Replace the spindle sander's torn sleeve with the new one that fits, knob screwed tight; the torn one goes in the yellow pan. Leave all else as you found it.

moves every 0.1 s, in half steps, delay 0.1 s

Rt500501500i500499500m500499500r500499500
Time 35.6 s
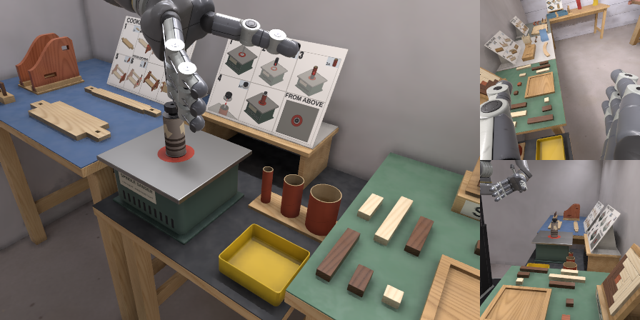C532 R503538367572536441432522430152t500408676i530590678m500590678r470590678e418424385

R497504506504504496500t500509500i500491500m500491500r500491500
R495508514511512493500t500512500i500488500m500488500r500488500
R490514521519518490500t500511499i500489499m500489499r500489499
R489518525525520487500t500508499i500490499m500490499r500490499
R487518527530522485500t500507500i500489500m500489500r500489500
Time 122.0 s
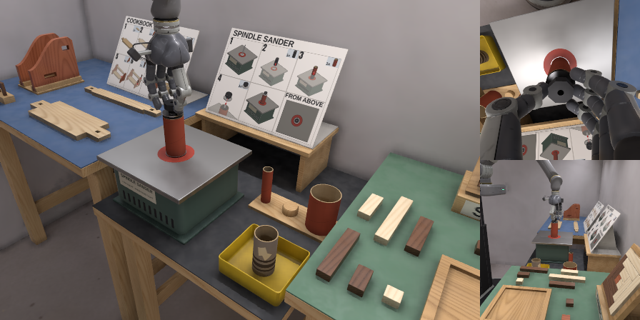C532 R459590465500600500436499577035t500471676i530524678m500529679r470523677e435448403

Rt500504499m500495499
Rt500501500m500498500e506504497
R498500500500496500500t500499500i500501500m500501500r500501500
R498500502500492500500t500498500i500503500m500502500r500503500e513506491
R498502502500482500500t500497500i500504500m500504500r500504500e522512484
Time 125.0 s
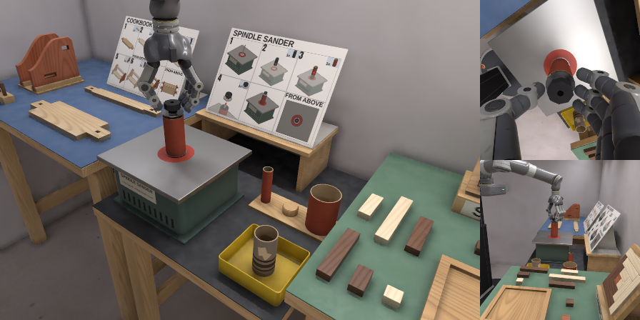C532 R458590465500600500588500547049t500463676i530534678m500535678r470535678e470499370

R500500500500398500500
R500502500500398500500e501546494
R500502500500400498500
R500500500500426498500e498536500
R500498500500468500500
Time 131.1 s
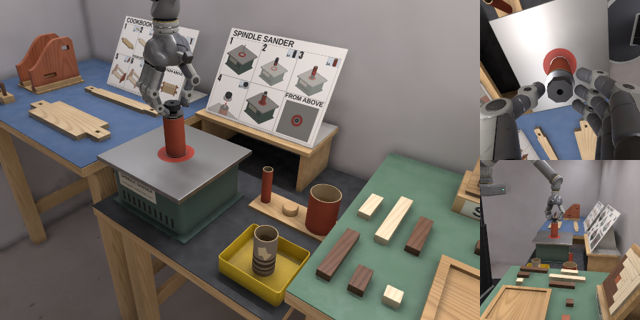C532 R459591465500600500426500433048t500463676i530534678m500535678r470534678e457465384

R498500500500402500500e527544473
R498500500500412500500e520534480
R500502500500416500500
R500500502502410500500
R498502500500402502500
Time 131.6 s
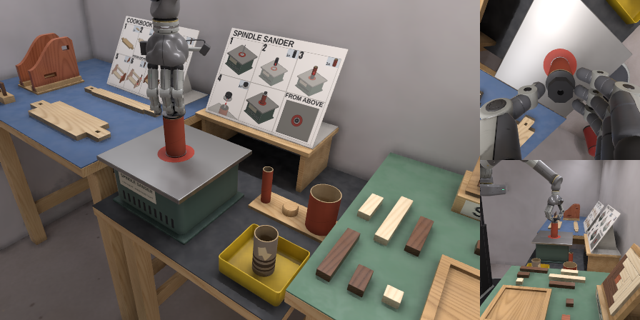C532 R458591465500600500506500400048t500463676i530534678m500534678r470534678e463475379

R500500498500398500500e518544480
R500500500500398500500
R500500500500398500500e516550482
R498500500500398500500
R498502500500398500500e512546483
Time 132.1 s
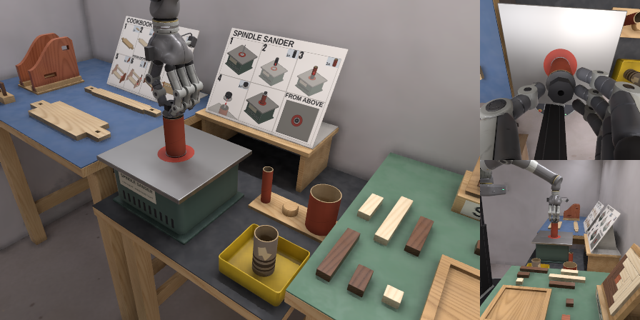C532 R458591465500600500586500449048t500463676i530534678m500534678r470534678e468487374

R500500500500398500500
R500500500500398502500e509552487
R500500500500398500500
R500502498500398500500e505548488
R498500500500398500500
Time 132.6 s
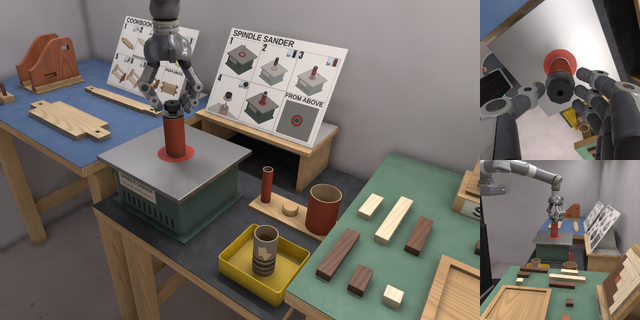C532 R459591465500600500590500543048t500463676i530534678m500534678r470534678e470500370

R500500500500396500500
R500500500500396500500e501548492
R500500500500398500500e499558494
R500502500500408500500
R500502500500446500500
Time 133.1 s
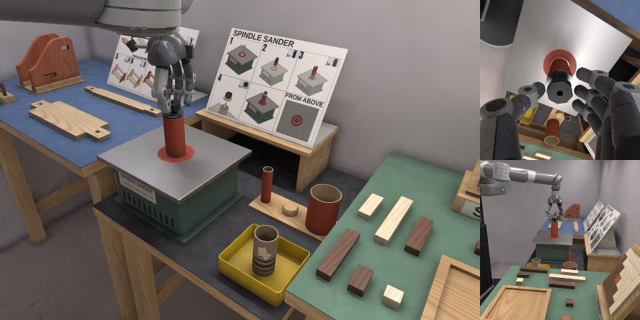C532 R458590465499600500515500599048t500463676i530534678m500534678r470534678e470513367

hold
hold
Rt500501500i500499500
Rt500505500i500495500m500495500r500496501
hold
R500498498t500505500i500495500r500496500
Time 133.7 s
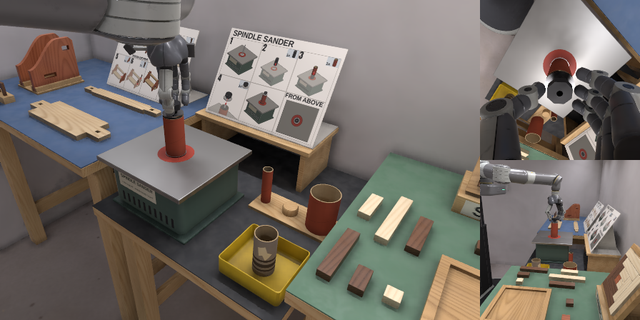C532 R458591465500600500500500600046t500464676i530533678m500534678r470534678e470516367

R500498498500502500500t500505500i500495500m500496500r500495500
Rt500505500i500496500m500496500r500494500
R500500500500502500500t500501500i500499500m500501500r500499500
R500500498500508500500t500509498i500496499m500496499r500497499
R500500498500518500500t500517494i500492497m500491497r500494497
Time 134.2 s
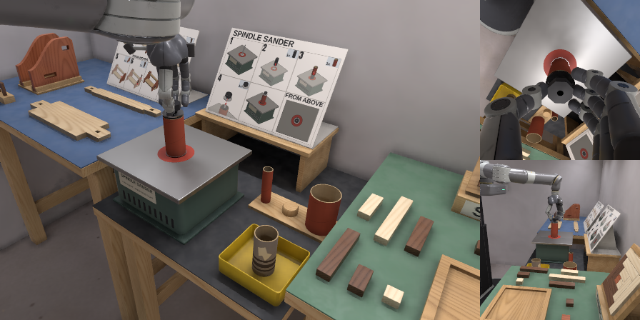C532 R458590465500600500501500600036t500470676i530526678m500529678r470526678e470515367

R498500500500552500500t500520493i500490497m500488497r500491497e502480500
R498500502500586500500t500515494i500494498m500489497r500495498e502468504
R498498504500602500500t500514495i500497499m500487497r500496499
R500498504500606500500t500511497i500500501m500488498r500500501e499452510
R500498504500606500500t500510497i500501501
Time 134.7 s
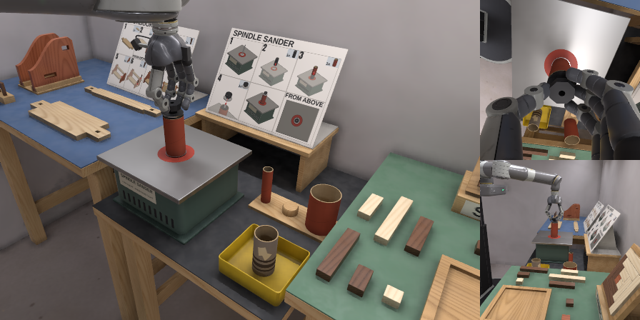C532 R458591465500600500555500583033t500474675i530518675m500531678r470520675e471508368

R500500504500604500500t500508498i500502501m500489498r500502501e497456512
R500500502500604500500t500507498m500491499r500502501
R500500502500604502500t500506499i500503501m500492499r500503501e493454513
R500500502500604502500t500505499m500493499
R502500502500604502500t500504499e488452517
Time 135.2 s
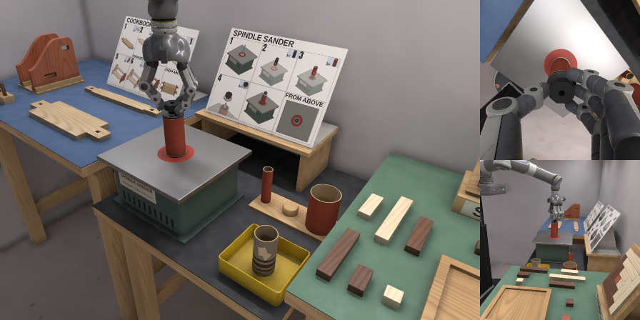C532 R458591465500600500600500499034t500473675i530519676m500531679r470521677e469495371

R502500500500606500500t500503499i500502500m500493498r500502500e488456515
R500500500500608500500t500502499m500494498
R500500500500608500500i500502500r500502500e484454518
R500500500500608500500t500504498m500492498
R500500500500610500500t500507498i500499500m500491498r500499500e480452520
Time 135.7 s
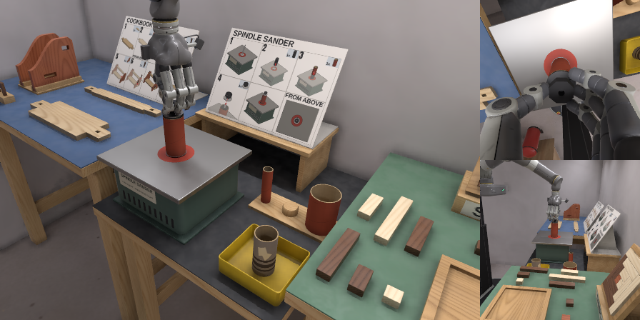C532 R458591466500600500551500414035t500472676i530522677m500530678r470524677e466481376

R500500500500610500500t500510497i500497499m500490498r500497499
R500500500500608500500t500512497i500496499m500489498r500496499e478458522
R500500500500608500500
R500500498500608500500
R498500498500608500500t500509497m500490498
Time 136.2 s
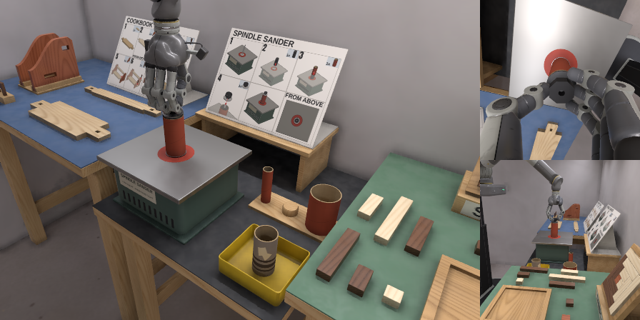C532 R459591466500600500451500413034t500473675i530520676m500530678r470521676e459469382

R498500498500610500500t500507498i500501500m500491498r500501500e469462525
R498500498500610500500t500505499i500502501r500502501
R498500500500608500500m500492499
R496500500500608500500t500504499
R498500500500608500500i500501500m500493498r500501500
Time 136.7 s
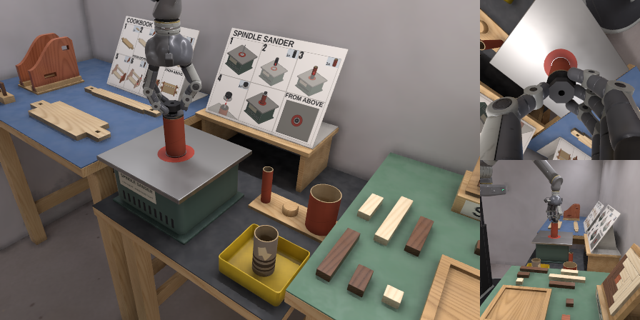C532 R459591465500600500400500498034t500472676i530521677m500530678r470522677e450458390

R498500500500608500500i500502500m500494498r500501500e465474529
R498500500500584500500t500504499r500502500
R500500500500540500500
Rt500506498i500499500m500493498r500500501
Rt500507498m500492498r500499500
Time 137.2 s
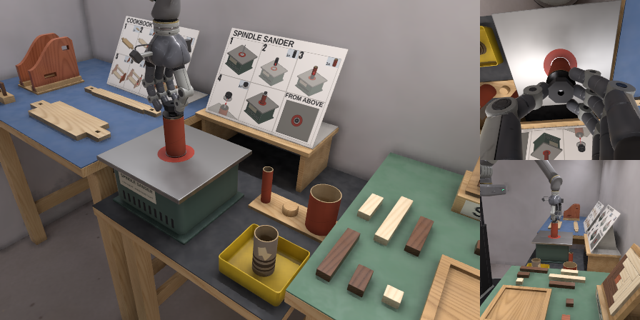C532 R459591465500600500429500571035t500471676i530522677m500530678r470524677e442452397

Rt500508498i500498500r500498500
R500500502t500504499i500499500m500496499r500499499
R498500502t500499500i500501500m500499500r500501500e506506497
R498500502500496500500t500498500i500503500m500502500r500503500e513508491
R498500502500490500500t500497500i500505500m500503500r500505500e515510489
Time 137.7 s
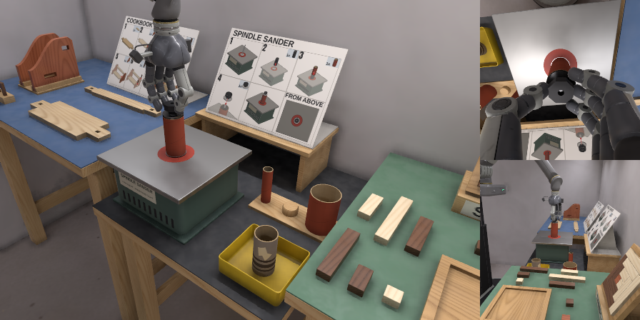C532 R459591465500600500429500570035t500471676i530521677m500530678r470523677e443452396

R498500502500466500500t500497500i500505500m500505500r500505500e520516486
R500500502500430500500t500493500i500509501m500506500r500508501
R502500500500406500500t500493500i500509501m500503500r500507501
R500502500500398500500m500500499
R500502500500398500500t500498499r500503500e537536470
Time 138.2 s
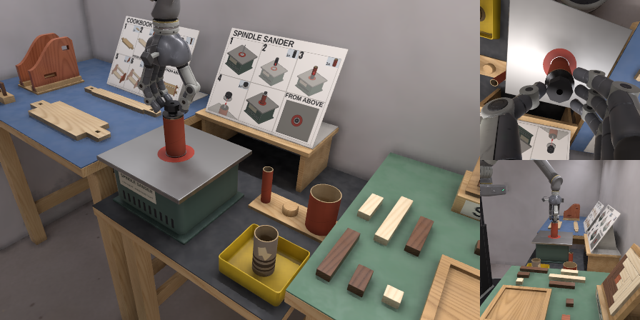C532 R459591465500600500404500530048t500464676i530530678m500536678r470531678e449457391

R500500500500398500500t500501500i500502500m500499500
R500500500500398500500
R500500500500398500500t500501500e531540471
R500500502500402500500
R500500500502410500500
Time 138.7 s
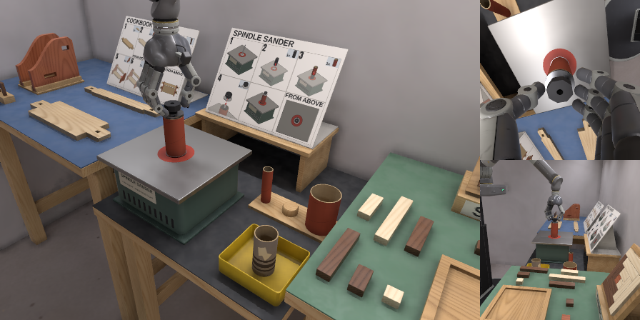C532 R458591465500600500423500437048t500463676i530534678m500535678r470534678e458467383

R500500500502414500500
R498500500500408500500
R498502500500400500500
R500502500500398500500
R500500498500398500500e518542482
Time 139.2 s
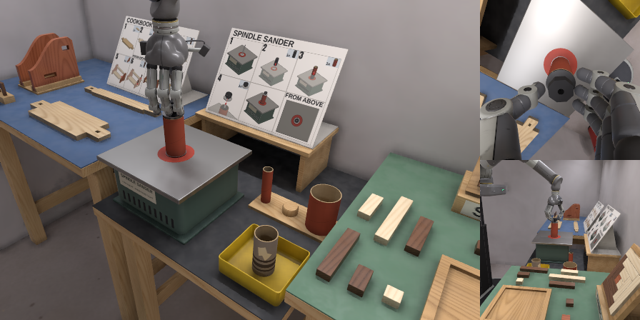C532 R458591466500600500502500400048t500463676i530534678m500535678r470534678e464477378

R498500500500398500500e518548480
R500500500500400500500
R500500500500398500500e514546483
R500500500500398500500
R498502500500400500500e512554485
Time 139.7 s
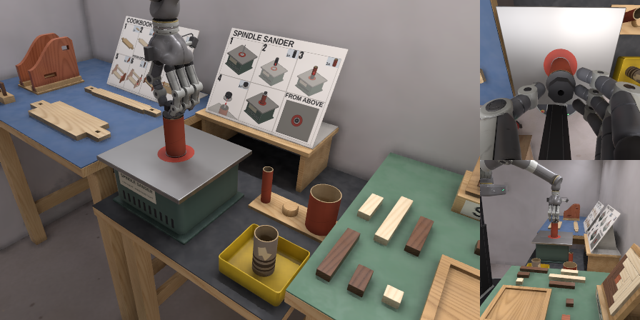C532 R458591465500600500584500446048t500463676i530534678m500535678r470534678e468489373

R498500500500398500500
R500500500500398500500e507550487
R500500498500400500500
R500502498500398500500e505548492
R500502500500398500500
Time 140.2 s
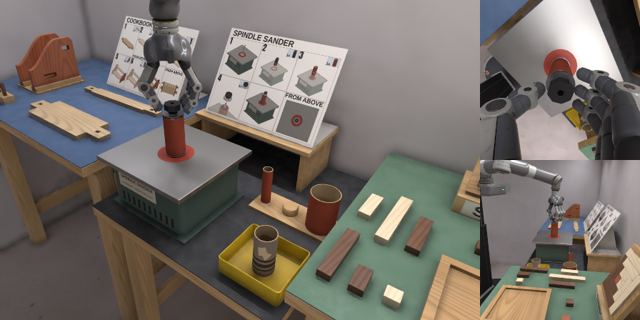C532 R458591465500600500592500539048t500463676i530534678m500535678r470534678e470502369

R500502500500398500500e501544494
R500500500500398500500e498550498
R500498500500398500500
R500500500500408498500e496538502
R498504500500446498500
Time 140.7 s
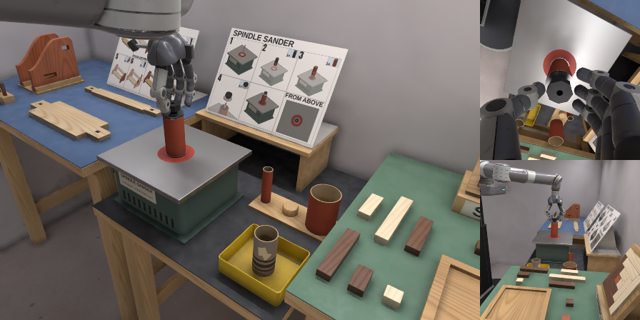C532 R459590465499600500519500598048t500463676i530534678m500535678r470534678e470515367

hold
R500498500
hold
Rt500505500i500495500m500495500r500495500
hold
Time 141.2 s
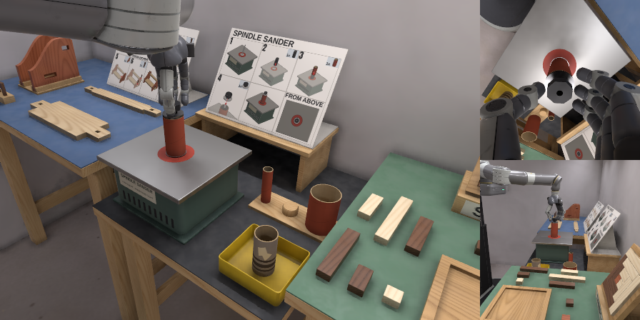C532 R458591465500600500495500600048t500463676i530534678m500535678r470534678e470518367

R500500498t500505500m500495500r500495500
R500500498500502500500t500505500i500495500m500495500r500495500
Rt500505500i500495500m500495500r500495500
Rt500501500i500501500m500499500r500501500
R500500498500502500500t500510497i500497499m500494498r500497499
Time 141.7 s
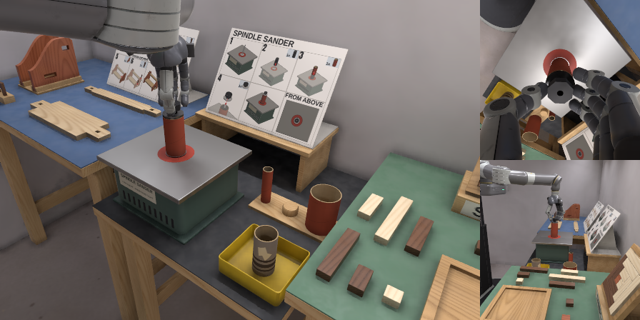C532 R458591465500600500496500600036t500469676i530527678m500529679r470527678e470518367

R500500498500508500500t500519493i500493497m500490496r500493497
R500500500500522500500t500521492i500490497m500488496r500490497
R498498500500556502500i500491498m500485496r500491498e501476506
R498498502500588502500t500517494i500496499r500495499
R500498504500604500500t500515495i500498500r500498500e503452510
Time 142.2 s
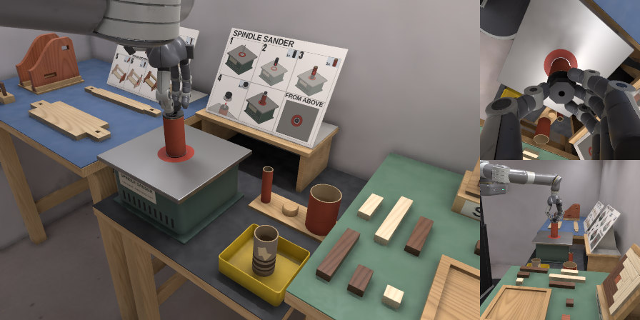C532 R458591464500600500517500598033t500474675i530519675m500531678r470519675e470515367

R500498504498606500500t500512497i500501501m500487498r500501501
R500498504498604500500t500510497i500502501m500488498r500503501e499452512
R500498504500604500500t500507498i500503501m500489498r500503501
R500500502500604500500t500506498i500504501m500490498r500504501e497458508
R500500502500604500500t500505498i500504501m500492498r500504501
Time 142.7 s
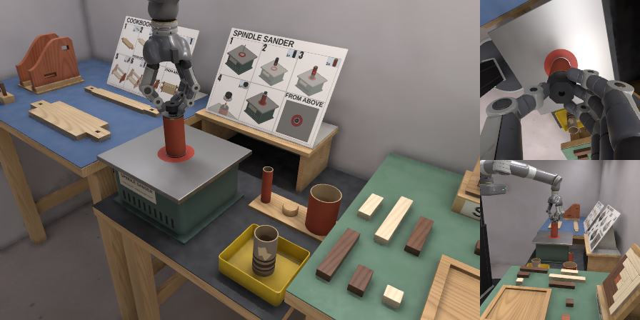C532 R458591465500600500592500539034t500473675i530519676m500530679r470519676e470502369

R500500502500604502500t500504499e493456509
R500500500500604502500m500490498
R500498500500606500500t500506498m500489497r500500501e488452515
R500500500500608500500t500508498i500499500r500499500
R500500500500608500500e486454517
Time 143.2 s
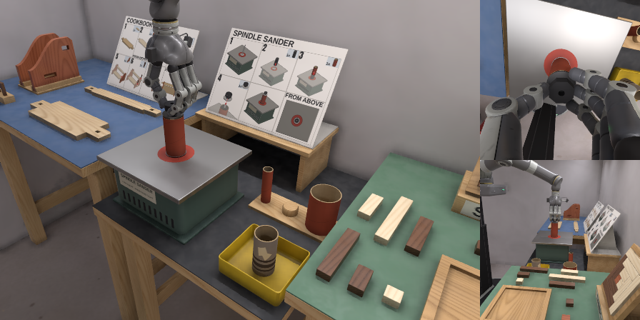C532 R458591466500600500583500444034t500472676i530523677m500530678r470523677e468489373

R500500500500608500500m500488498
R500500500500608500500m500489498r500499500e482454518
R500500500500610500500t500507498
R500500500500610500500m500491498
R498500500500608500500t500506498i500501500r500501500e476456522
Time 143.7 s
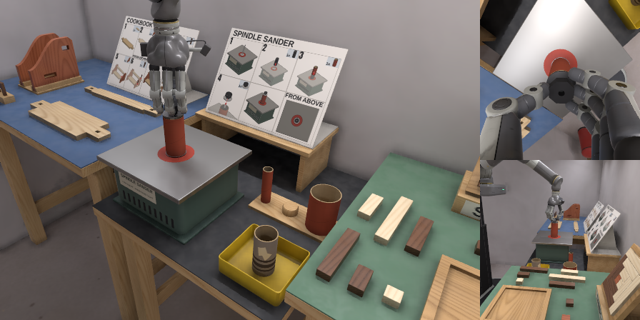C532 R459591466500600500493500400034t500473676i530522677m500530679r470521677e463476379

R498500500500608500500t500505498
R498500498500608500500t500505499i500501501m500492498
R498500500500610500500m500490498e471460525
R498500500500610500500t500507498
R498500500500608500500t500508498i500499500r500499500
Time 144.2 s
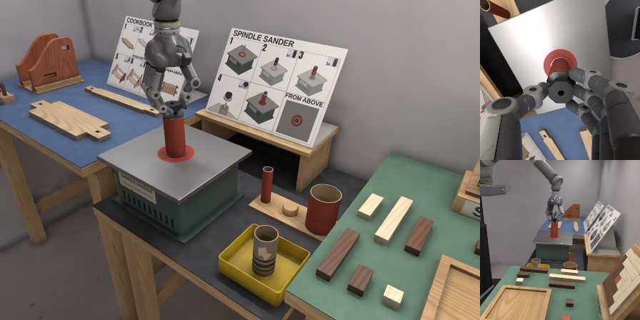C532 R459591465500600500410500456034t500472676i530523677m500530679r470522677e456464386

R498500500500608500500t500507498
R498500500500608500500m500491498r500500501e465470529
R498500500500608500500t500506498i500500499m500492498r500501500
R500500500500580500500i500501500m500493498
R500500502500534500500t500505499r500501500
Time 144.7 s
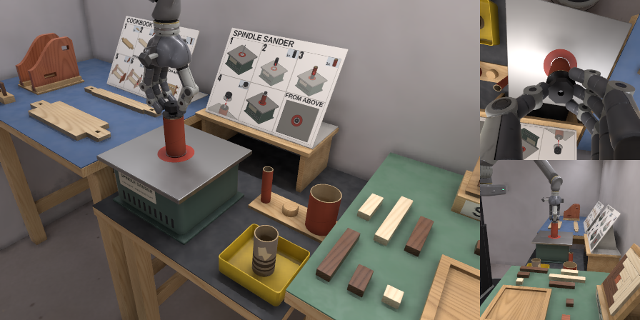C532 R459591465500600500417500555034t500471676i530522677m500529679r470522677e446454394

Rm500492498
R500500500500500500500t500507498
Rt500508498m500491498r500499500
Rt500507498i500499500m500492498
Rt500503499m500496499
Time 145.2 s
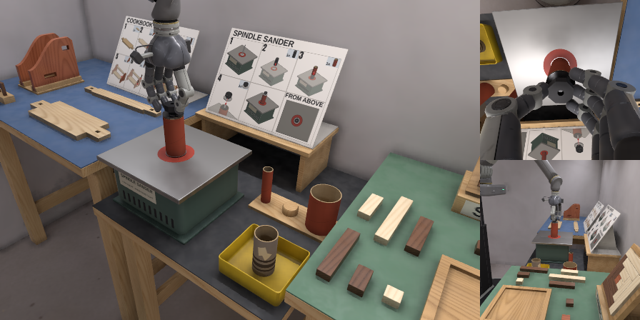C532 R459591465500600500427500568034t500471676i530523677m500529679r470523677e444453396

R500500502500498500500t500499500i500501500m500501500r500501500
R498500502500494500500t500498500i500502500m500502500r500503500
R498500502500488500500t500497500i500504500m500503500r500504500
R500500502500462500500t500496500i500505500m500504500r500505500
R500500502500426500500t500493500i500509501m500506500r500509501
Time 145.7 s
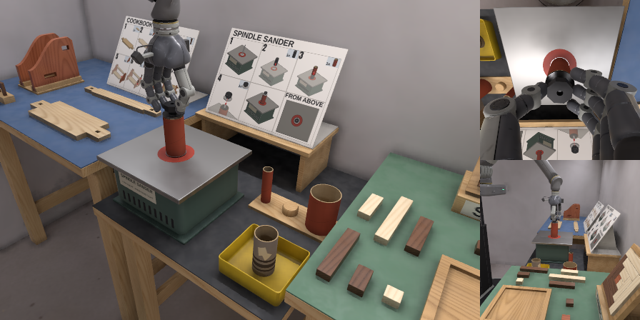C532 R458591465500600500421500561040t500468676i530525677m500531679r470525677e444453395

R500500500500406500500t500494500i500508501m500503500r500508501e537530472
R500500500500400500500t500495499r500507500
R502500500500398500500t500499499i500503500m500499499
R500500500500398500500t500501500i500502500r500502500
R500500500500398500500e533538469
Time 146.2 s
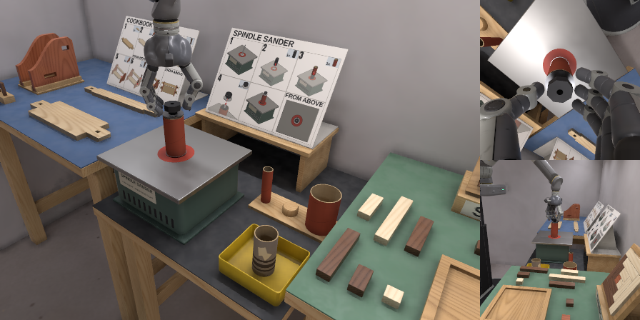C532 R458591465500600500403500475049t500462676i530533678m500535678r470534678e453460388

R500502500500400500500
R500502500502400500500
R500500502502398500500e527540473
R498500500500398500500
R500500500500400500500e525548476
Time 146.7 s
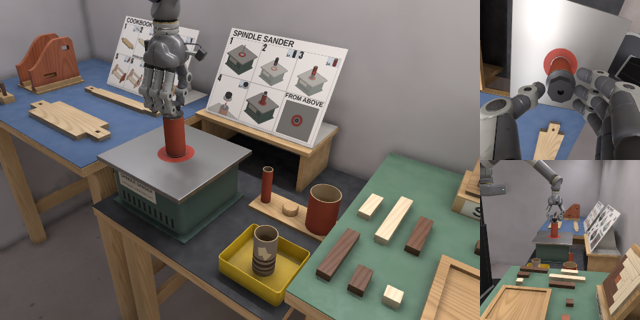C532 R458591466500600500467500406047t500463676i530534678m500534678r470535678e461471381

R500500500500400500500
R500500500500398500500e520548478
R498500500500398500500
R498502500500400500500e516546482
R498500500500400500500
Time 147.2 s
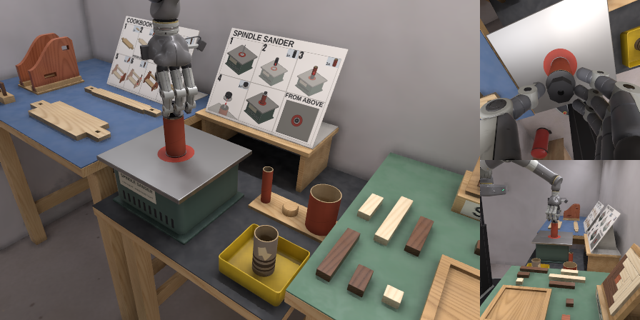C532 R458591465500600500559500419047t500463676i530534678m500534678r470535678e466484375

R500500498500398500500e514550481
R500500498500398500500
R498502500500400502500e510550485
R500502500500400500500
R500502500500398500500e505548486
